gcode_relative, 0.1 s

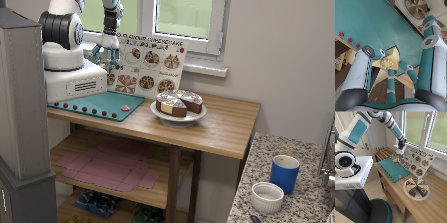R 431 391 158, -21 0 -98, 31 -95 -7, 39, tips 0 -27 146, 98 -32 141, 16 22 146, -17 23 147, -97 -31 141. Base. Camera -438 -1146 727, 58 71 -41, 79 -61 6

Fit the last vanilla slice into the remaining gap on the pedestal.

G91 G1 X6.7 Y-24.4 Z0.8 A-0.1 B0.1 C-5.0 S24.2
